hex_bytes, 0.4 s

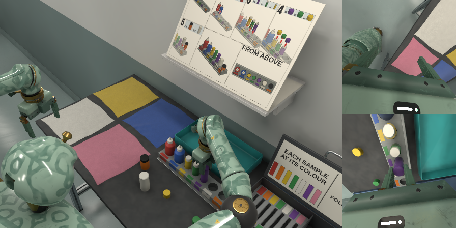R 127 862 681, 0 100 0, 74 0 68, 26. L -461 740 787, 1 100 -1, 47 0 88, 110. Base. Camera 962, 0 66 75, 100 0 0

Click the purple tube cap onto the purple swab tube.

8047FD854800800800FF5800800800800800800000800800800
